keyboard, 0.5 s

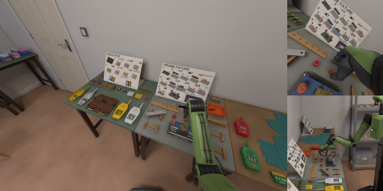R 285 590 441, 0 100 0, 41 1 91, 32, tips 14 23 124, 24 71 126, 6 71 125, -10 40 66. Base. Camera 699, 0 69 73, 100 0 0

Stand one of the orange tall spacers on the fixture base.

> d31 f60 w15 e3
